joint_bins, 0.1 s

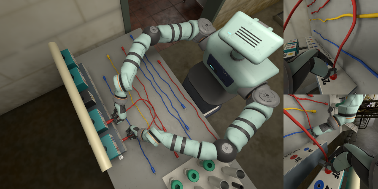R joints 117 41 -83 58 120 -53 -54, 756 -42 204, 70 -11 -71, 0 99 -15, 0, tips 14 31 103, 14 47 104, 6 37 61. L joints 103 42 -87 68 100 -35 -48, 740 47 53, 69 11 -71, 0 99 16, 0, tips 13 -31 103, 14 -46 104, 5 -37 59. Torso joints 129. Base. Camera 691 142 912, -15 -30 -94, -87 49 -2

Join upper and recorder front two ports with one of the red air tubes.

127 125 130 121 130 126 123 0 128 128 128 128 128 128 128 128 128 127 126 130 123 131 127 123 0 128 128 128 128 128 128 128 128 127 128 128 128 128
